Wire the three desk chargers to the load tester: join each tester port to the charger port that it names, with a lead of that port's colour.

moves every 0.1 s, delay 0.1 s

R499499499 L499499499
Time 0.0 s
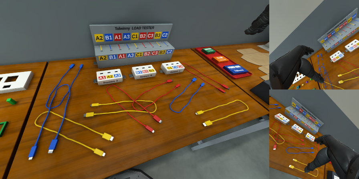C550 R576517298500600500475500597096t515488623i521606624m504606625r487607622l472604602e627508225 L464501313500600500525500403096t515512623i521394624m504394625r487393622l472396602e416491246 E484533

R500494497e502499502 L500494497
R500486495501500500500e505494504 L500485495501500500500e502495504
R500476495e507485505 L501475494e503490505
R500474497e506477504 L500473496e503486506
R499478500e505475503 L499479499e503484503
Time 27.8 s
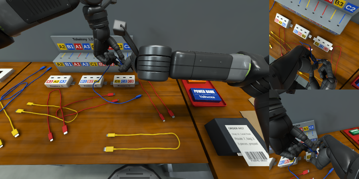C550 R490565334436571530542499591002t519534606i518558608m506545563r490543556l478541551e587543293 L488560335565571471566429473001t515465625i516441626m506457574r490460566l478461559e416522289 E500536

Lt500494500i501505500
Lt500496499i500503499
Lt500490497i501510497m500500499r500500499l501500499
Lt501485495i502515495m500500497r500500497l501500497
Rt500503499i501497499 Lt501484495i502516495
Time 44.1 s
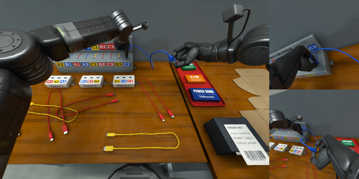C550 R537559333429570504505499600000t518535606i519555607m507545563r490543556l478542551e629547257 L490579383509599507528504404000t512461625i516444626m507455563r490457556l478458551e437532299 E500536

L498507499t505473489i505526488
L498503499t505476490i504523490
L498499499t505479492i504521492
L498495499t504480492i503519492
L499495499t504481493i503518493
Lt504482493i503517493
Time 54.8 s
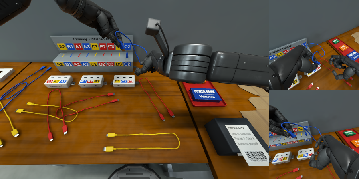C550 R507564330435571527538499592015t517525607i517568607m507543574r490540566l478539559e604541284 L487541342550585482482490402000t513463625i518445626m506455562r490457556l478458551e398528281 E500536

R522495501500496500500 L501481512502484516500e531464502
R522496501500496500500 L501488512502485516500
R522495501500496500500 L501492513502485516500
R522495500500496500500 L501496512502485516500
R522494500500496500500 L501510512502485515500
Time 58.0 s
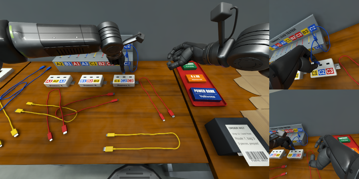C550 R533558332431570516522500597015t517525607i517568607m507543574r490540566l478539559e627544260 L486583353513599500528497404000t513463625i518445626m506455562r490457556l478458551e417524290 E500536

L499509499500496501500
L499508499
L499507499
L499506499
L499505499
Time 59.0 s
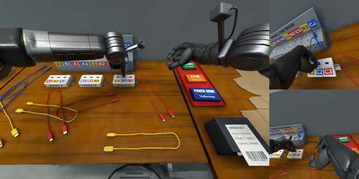C550 R533559332431570516522500597015t517525607i517568607m507543574r490540566l478539559e627544260 L486589353512599501534497406000t513463624i518445626m506455562r490457556l478458551e419527292 E500536

Lt506470486i505530484
L499503498i506530484
Lr500500499l501500499
L499504498
L499505498
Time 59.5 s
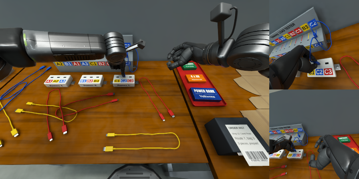C550 R533559332431570516522500597015t517525607i517568607m507543574r490540566l478539559e627544260 L486589353512599502534498406000t511463624i516446626m506456563r490457557l478458551e419527292 E500536

L499507498
L499509498
L499512498499499500500e503503502
L499514498
L499515498
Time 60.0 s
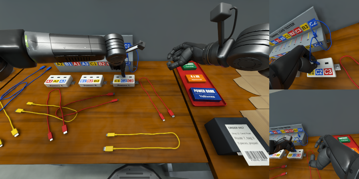C550 R533559332431570516522500597015t517525607i517568607m507543574r490540566l478539559e627544260 L486590354512599502535498406000t511463624i516446626m506456563r490457556l478458551e419527293 E500536

hold
hold
hold
L498508497t507474490i505525488m500499499
L498504497t506477491i504522490
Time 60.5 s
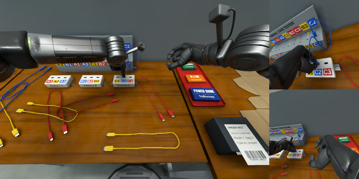C550 R533559332431570516522500597015t517525607i517568607m507543574r490540566l478539559e626545261 L486592354513599503535498406000t511463624i517447626m506456563r490457556l478458551e419528293 E500536

L498499497t506480493i504520492
L498496497t505481494i503518493
L498496498t505483494i503517493
Lt505483494
L499497498t505483495i502516494
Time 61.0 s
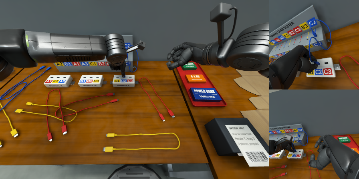C550 R533559332431570516522500597015t517525607i517568607m507543574r490540566l478539559e627544260 L486591353512599501535497406000t511464624i516446626m506455562r490457556l478458551e419527292 E500536

Lt505483495
Lt505484495i503515494
Lt505486496i503513495m500501501r500500501l500500501
L498499498t504494498i500504498m500500502r500501504l500500503
L499500498t503504499i498493499m500500507r500502508l500502506
Lt503507499i498490499m500501511r500501506
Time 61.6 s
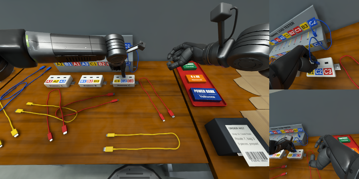C550 R533559332431570516522500597015t517525607i517568607m507543574r490540566l478539559e627544260 L486591353512599501535497406000t512464625i518445626m506455563r490458557l478458552e419527292 E500536

Lt503508500i498490499r500501503
Lm500501504r500500502l500500502
R499499498499502499500 L499495500t500502500i499498500m500500501
R498499497498505497500 L499488500r500500502l500500502
R497499494496508494500 L499478499r500500502
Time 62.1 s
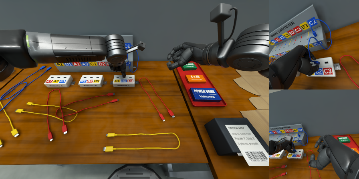C550 R533559332431571516523500597015t517525607i517568607m507543574r490540566l478539559e627544260 L486591353512599501535497406011t515472624i515435625m506456574r490459564l478460558e419527292 E500536

R496500493494511492500 L499469499e501485495
R496500492492512491500 L499460498r500501501l501501501
R496499492492514490500 L499450499
R497499491491514490500 L493448494498498499500
R497500492492514490500 L483451488494494496500e492481488
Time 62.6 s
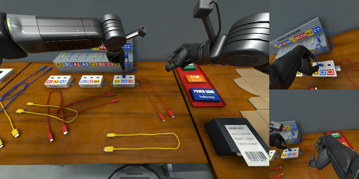C550 R533560329443580520540506592015t517525607i517568607m507543574r490540566l478539559e621539267 L486576353512599501535497406011t515471624i515435625m506456574r490460566l479461559e419521290 E500536

R496500492492514490500 L473462482491490493500e482485485
R496500492492514490500 L467476478488487491500
R496499492492514490500 L464488475487486491500
R496500492491514490500 L464494474486486491500
R496500493492514490500e471478515 L464494474487486491500e482504493
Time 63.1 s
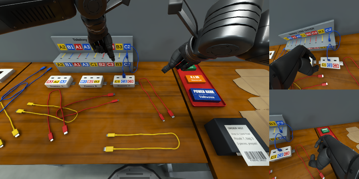C550 R532561326461590519561509579015t517525607i517568607m507543574r490540566l478539559e610530276 L475560345523597490548480415011t515471624i515435625m506456574r490460566l479461560e410515283 E500536

R497500492492514490500e471474510 L464494474487486491500e471505483
R498500492492515490500e471471507 L464493473487486491500e471504480
R497499492492514490500e469471505 L464492473487486491500
R497501493491514490500e468473504 L464495473486486491500
R498501494491514490500e469474502 L464494474486486491500
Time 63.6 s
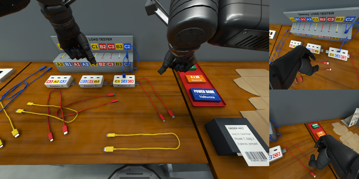C550 R532561322481597513579507560015t517525607i517568607m507543574r490540566l478539559e597517281 L459557332541588477561455435011t515471624i515435625m506456574r490460566l479461560e396517274 E500536

R498500494492514491500e470477501 L465494475487486491500
R498500493493513492500e472480500 L466494474487487491500
R499500494494511493500e475483499 L470495476488488492500
R500500496495508494500e480486498 L476496480490490494500
R500500497497505496500e486491499 L484496487493493496500
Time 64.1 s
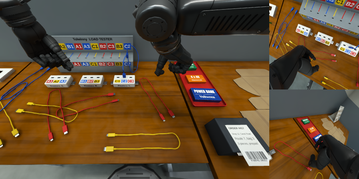C550 R531562319497600503591502541015t517525607i517568607m507543574r490540566l478539559e583506281 L443554320560575471565434462011t515471624i515435625m506456574r490460566l479461560e384522264 E500536

R501500498
L499498498
hold
hold
hold
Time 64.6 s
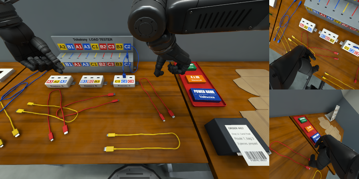C550 R531562319501600500593499537015t517525607i517568607m507543574r490540566l478539559e580504281 L438554317564571470564429470011t515471624i515435625m506456574r490460566l479461560e381524261 E500536

hold
R502499499
L502499499
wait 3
B499500500
B490499500
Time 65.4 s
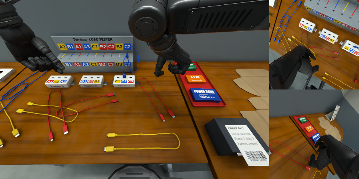C550 R532562319501600500593499537015t517525607i517568607m507543574r490540566l478539559e580504281 L439554317564571470564429470011t515471624i515435625m506456574r490460566l479461560e381524261 E500536

B475499500
B460498500
R502496493 B451497499
B453497499
R502501501 B463497500
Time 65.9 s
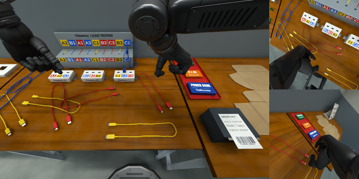C550 R532562318501600500593499537015t517525607i517568607m507543574r490540566l478539559e581504280 L439553316564571470564429470011t515471624i515435625m506456574r490460566l479461560e381524260 E500536

B481499500
L501503507
hold
hold
hold
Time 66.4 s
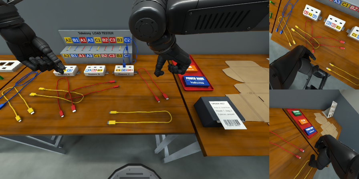C550 R532563319501600500593499537015t517525607i517568607m507543574r490540566l478539559e580505281 L439554318564571470564429470011t515471624i515435625m506456574r490460566l479461560e382524261 E500536

hold
hold
hold
hold
hold
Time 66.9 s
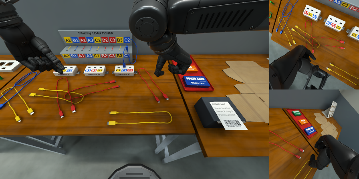C550 R532562319501600500593499537015t517525607i517568607m507543574r490540566l478539559e580505281 L439554317564571470564429470011t515471624i515435625m506456574r490460566l479461560e381524261 E500536

hold
R501509498t500502499i500499500e497499500
R500521499e494496499
R500536500t500505498i500496499m500500499r500500498l501500499e489495500
R500543500t500501500i500499500m500500501r500501500l501500500e490502505 L501498499
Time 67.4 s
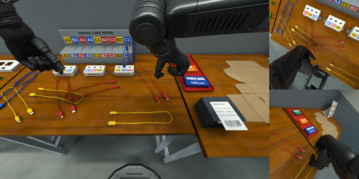C550 R532566319501600500593499537014t517527606i517567607m507543574r490540566l478539559e579504281 L439554317564571470564429470011t515471624i515435625m506456574r490460566l479461560e381524261 E500536

R500547499t500504499i500496499m500500499r500500499l501500499e491511511
R500547499t500500501i500500501m500500501r500500501l500500501
R500544500t500501500i500497500m499500500l500500501
R501539499t500498501i500502501
R501531499 L501498498
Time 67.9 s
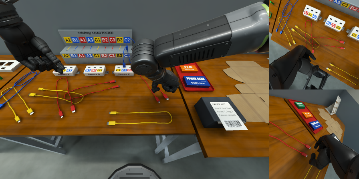C550 R531588319501600500593499537009t517530606i518564607m506543574r490540566l479539559e575509286 L439554317564571470564429470011t515471624i515435625m506456574r490460566l479461560e381524261 E500536

R501522499
R500512499e501511506
R501505499e504509504
Re501504502
hold
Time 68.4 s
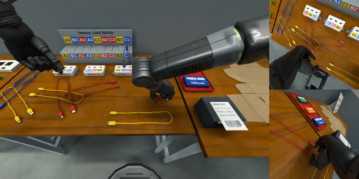C550 R531598319500600500593499537011t517528606i518566608m506543574r490540566l479539560e574515289 L439553317564571470564429470011t515471624i515435625m506456574r490460566l479461560e381524261 E500536

hold
hold
hold
R501508500500499501500
R501516500
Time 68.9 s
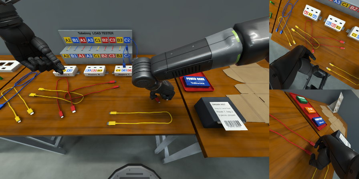C550 R531598319501600500593499537011t517528606i518566608m506543574r490540566l479539560e574516290 L439554317564571470564429470011t515471624i515435625m506456574r490460566l479461560e381524261 E500536

R501520499
R500518499
R500514499
R501512499
hold
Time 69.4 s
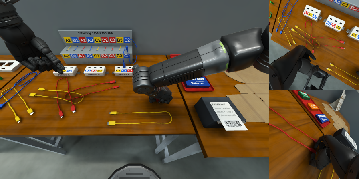C550 R531607319500600500593500538011t517528606i518566608m506543574r490540566l479539560e574520292 L439554317564571470564429470011t515471624i515435625m506456574r490460566l479461560e381524261 E500536

R501503499
hold
hold
Rt500505500i500495500
hold
hold
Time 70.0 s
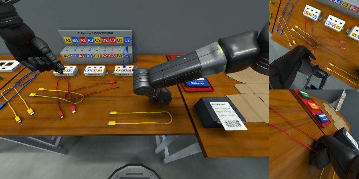C550 R531608320500600500593500538008t517530606i518564607m506543574r490540566l479539560e573521293 L439554317564571470564429470011t515471624i515435625m506456574r490460566l479461560e381524261 E500536

Ri500496501
Rt500501500i500496501
Rt500502500i500496500
Rt500503500i500495500
Rt500500499i500498499
Rt501504497i501495497m500501498r500500498l500500498
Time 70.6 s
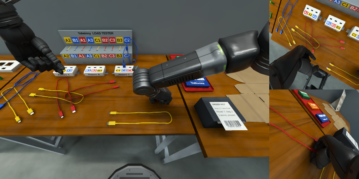C550 R531608320500600500593500538002t517534607i518559608m506543574r490540566l479539560e573521293 L439554317564571470564429470011t515471624i515435625m506456574r490460566l479461560e381524261 E500536

Rt501508495i501492495m501500497r500500497
R501498499m501500497l501500497
R501493499t501509496i502491496m500500497r500500497l501501497
R501487499m500500497r500500497
R501481499i502490496m500500497r500500497l501500498
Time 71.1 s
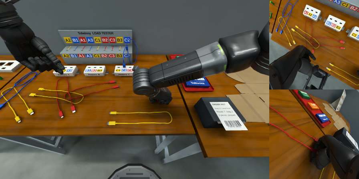C550 R531608319500600500593500538001t518534606i518559607m507543570r490540563l479539557e574521292 L439554317564571470564429470011t515471624i515435625m506456574r490460566l479461560e381524261 E500536

R499473500500499501500m500500497r500500497l500500498
R497464501501498502500e505480489
R491461502504495504500m500500497r500501497l500500498 L505499499
R483466504508491507500 L512499500500501500500
R477474506510488510500t501510495m500501498r500501498l500501498 L522499501
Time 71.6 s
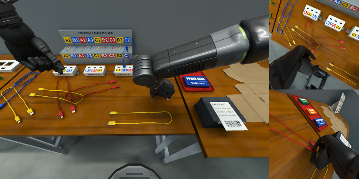C550 R530594320497600502591502540001t518534606i519558608m506543566r490540559l479540553e576513288 L439553317564571470564429470011t515471624i515435625m506456574r490460566l479461560e381524261 E500536

R475479508511486511500 L530499502
R475480508512486511500 L537499502
R475480507512486511500m500501499r499501499l500501499 L541499502
R475480507512486511500 L543499502e522489519
R475481508511486511500 L543499503e525487519
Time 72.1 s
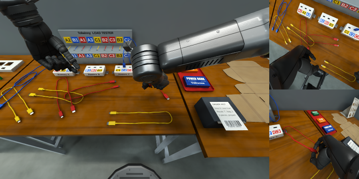C550 R517583324479596517580507560002t518534606i519558608m506544563r490541557l478541551e579510285 L453554318564571470564429469011t515471624i515435625m506456574r490460566l479461560e388521268 E500536

R475481508511486511500 L541499504
R475482508511487512500e507501498 L538501505
R475481508512487512500e507501498 L534502507
R475481508512487511500 L531504510
R475482508511486511500 L526506512
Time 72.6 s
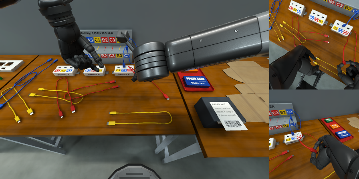C550 R504575329457586527563507577002t518534606i519558608m506545563r490542556l478542551e582509284 L472554320564571470564429470011t515471624i515435625m506456574r490460566l479461560e399516276 E500536

R476482508511487511500 L522507514
R479484507510488510500 L517507513
R483487505508490508500 L513505510
R488491504506493506500 L509503506
R493494502e500502501 L505501503
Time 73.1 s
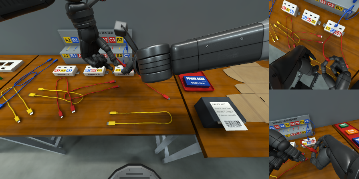C550 R492567333439573530545502589002t518534606i519558608m506545563r490542556l478542551e585513284 L482558326564571469564429470011t515471624i515435625m506456574r490460566l479461560e408517282 E500536

hold
hold
hold
hold
hold
Rt501508496i501492495r500501499 L504500504499497500500
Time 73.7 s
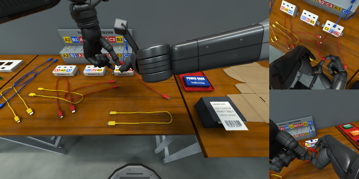C550 R490565334436570530542500591002t518534606i519558608m506545563r490542556l478542551e585513284 L483558327564571470564429469011t515471624i515435625m506456574r490460566l479461560e409517283 E500536

L507502510497495499500t500495499i501504499m500500499r500500499l500500499
Rt501507497 L510503513497494499500t500499500i500501500m500500501r499500500l500499500
Ri501493496r500501500 L510503512498495499500t500499500i500501500m500501500l500499500
Rt501506497 L509503510t500496499i500505499m500500499r500499498l500500499
L507502507500499500500t500500501i500500501m500500501r501500500l500501500
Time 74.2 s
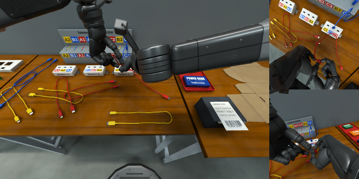C550 R490565334436571530542500591002t518534606i518558608m506545563r490543556l478542551e585513284 L486559332567569472565428477008t515469624i515437625m506457574r490460566l479460559e413518286 E500536

Ri501494496 L504501504t500498500i500502500m499500500
L502500501t500502501i500497501m500500501r500500501
hold
Lt500499500i500502500
Ri501494497 Lt500495500i500505500
hold
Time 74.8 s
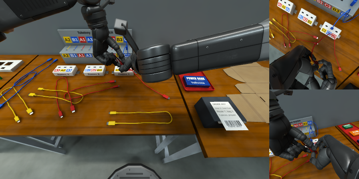C550 R490565334436571530542500591002t518534606i518558608m506545563r490543556l478542551e585513284 L488560334567569472565428477007t515469624i516438625m506456574r490460566l478461559e416519287 E500536

Lt500496500i501505500
Lt500496500i501505500
Lt500501500i500503500
Lt500496498i500505498m500500499
Lt501491497i501509496m500500497r500500497l501499498
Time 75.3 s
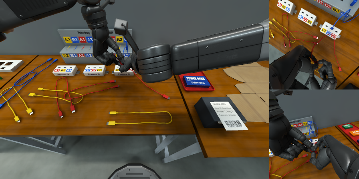C550 R490565334436571530542500591002t518534606i518558608m506545563r490543556l478542551e585513284 L488560334567569472565428477000t515464625i516443626m506456574r490460566l478461559e415519287 E500536

Rt500505498i501495498 Lt501487496i502511496
Rt500502499i500498499 Lm500500497r500500497l501499497
Rt500499500i500501500 Li502511496m500500497r500500497
Rt500498500 Lm500500497r500500497l500500498
Rt500498500i500502500 Lm500500497r500500497l500500498
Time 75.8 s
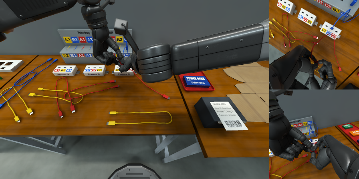C550 R490565334436571530542500591003t518534606i518558608m506545563r490543556l478542551e585513284 L488560334567569472565428477000t515463624i516444626m506456570r490460562l479460556e415519287 E500536

Rt500497500i500503500 Lm500500497r500500497l500500498
Rt500494501i499507500m500499502r500499501l500499501
Rt499494500i499508500m500499505r500499502 Lm500500497r500499497l500499498
Rt499496500m500498507r500498506l501498505
Rm500499507r500499504l501499504 Lm500500497l500499498
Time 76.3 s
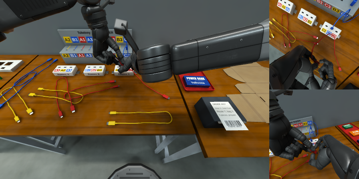C550 R490565334436571530542500591013t518527607i518565608m506544565r490542557l478541552e585513284 L488560334567569472565428477000t515463624i516444625m507456566r490460558l479460553e415519287 E500536

R501499498m500500506r500497504
R506496496r500498504l501499503 Lm500499498r499499499l500499499
R511493494
R517493492m500500501l501499503
R519497490r500501501l500500502 Lr500498499
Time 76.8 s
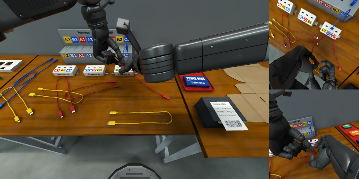C550 R492564333436571530542500591015t517526606i517568608m506544573r490539564l479539557e587513283 L488560334567569472565428477000t515463624i516444625m507455563r490458556l478458551e416519287 E500536

R518501491r500501501
R514503493r500501501e514502494
R508503495e506499496
R504501497e503499498
hold
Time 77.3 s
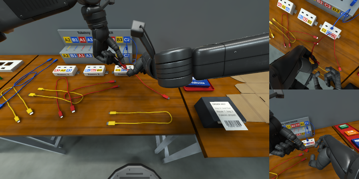C550 R499565330436570530542500591015t517526607i517568608m506543574r490540566l479539559e594514280 L488560334567569472565428477000t515463624i516444625m507455563r490457556l478458551e415519287 E500536

hold
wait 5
R499498499
hold
hold
hold
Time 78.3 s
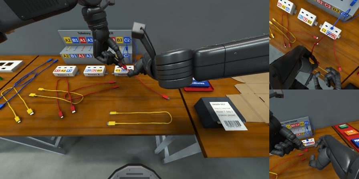C550 R499565330436570530542500591015t517526607i517568608m506543574r490540566l479539559e594514280 L488560334567569472565428477000t515463624i516444625m507455563r490457556l478458551e415519287 E500536

R508504498498501496500t500501500i500499500
R517510497496502492500
R527517496493504488500
R533521495491505485500e503495494
R536524495489506483500e502493494
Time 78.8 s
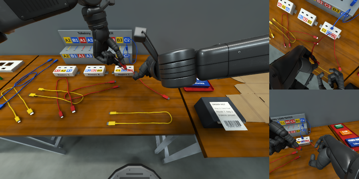C550 R506570329445579527546501589014t517526606i517567608m506543574r490540566l479539559e596513279 L488560334567569472565428477000t515463624i516444625m507455563r490457556l478458551e415519287 E500536

R537524495489506482500e501493495
R538525495489506482500
R538525495490506482500
R537528495489506482500
R536530495489505482500e493501505 Lt502489497
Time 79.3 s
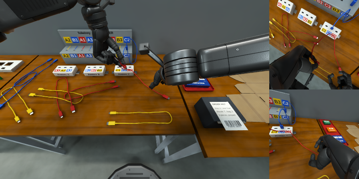C550 R525583326472595516555502584014t517526606i517567608m506543574r490540566l479539559e597511277 L488560334567569472565428477000t515463624i516444625m507455563r490457556l478458551e415519287 E500536

R534530496490505483500e492503507
R530527496492505485500
R523522496493504488500
R517516497495503491500
R510509499
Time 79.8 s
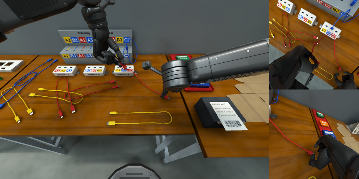C550 R541596324497600502561501579014t517527606i517567608m506543574r490540566l479539559e594513280 L488560334567569472565428477000t516463624i516444625m507455563r490457556l478458551e415519287 E500536

R505504499499501497500
hold
hold
hold
R500507499500499501500
R500516499500498501500e503516507
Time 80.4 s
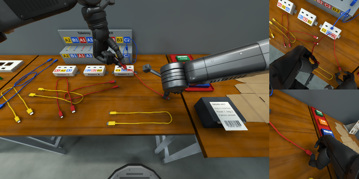C550 R543598324500600500562500578014t517527606i517567608m506543574r490540566l479539559e593514281 L488560334567569472565428477000t516463624i516444625m507455563r490457556l478458551e415519287 E500536

R501520498500498500500e505522509
R501518499500498500500e503520508
R500514499
R499511499
hold
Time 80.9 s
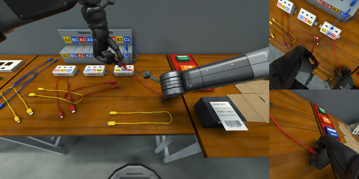C550 R543606323500600500560500580014t517527606i517567608m506543574r490540566l479539559e595520283 L488560334567569472565428477000t516463624i516444625m507455563r490457556l478458551e415519287 E500536

R500502499
hold
hold
Rt500504500i500496501
hold
Rt500504500i500495501
